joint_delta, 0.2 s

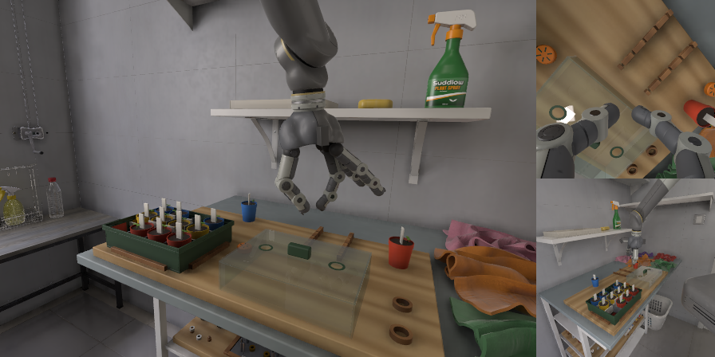R joints 5 31 26 103 -32 47 30, 622 155 151, 15 5 -99, 97 -20 14, 13, tips 0 -19 176, 30 125 157, 0 17 178, -30 124 157. Torso joints 752. Base. Camera 326 -269 294, 42 89 -19, 91 -42 3

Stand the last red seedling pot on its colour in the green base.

R495547462413504526534500t500499500i500499500m500500500r500500500 B500500500
